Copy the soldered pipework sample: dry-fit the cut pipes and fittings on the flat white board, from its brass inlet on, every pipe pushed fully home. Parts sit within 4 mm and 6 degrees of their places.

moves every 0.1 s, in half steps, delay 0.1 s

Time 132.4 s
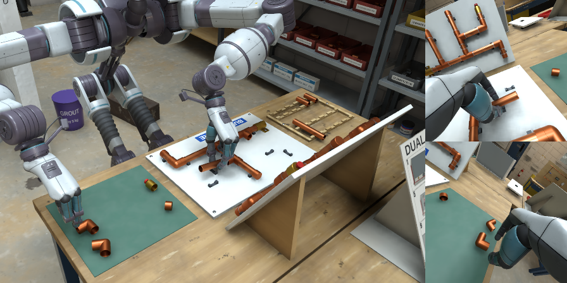C535 R418684429501600500568499427021t521529653i522587655m509554593e306628513 L510690496486598488431499572005t521459653i524423654m509444579e566610615

R516530503 L506508505
R506536502 L505502504
R502536501 L503498503
R500532500 L503498503
R500530500 L502496501
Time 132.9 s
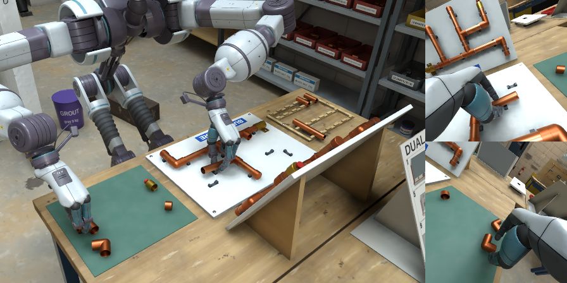C535 R422691430500600501567500426021t521529653i522587655m509554593e308629511 L512692498487598488429499571005t521459653i524423654m509444579e567611616

R500516500 L502496501
L503496503
L505500504503500497500
L505502504505500494500
L502502501505500494500
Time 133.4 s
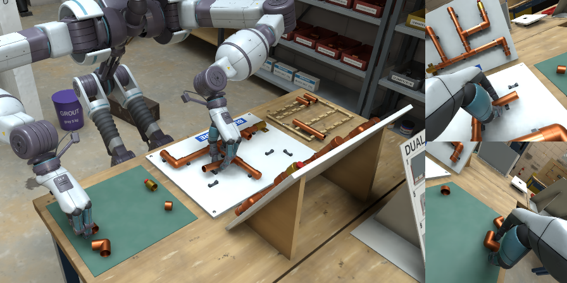C535 R422694430500600500567500426021t521529653i522587655m509554593e308629511 L513692499488599489430499571005t521459653i524423654m509444579e566610616

hold
hold
hold
Rt500502500i501496500 L502500501506500492500
Rt500505500i501492500 L502502501512502486500
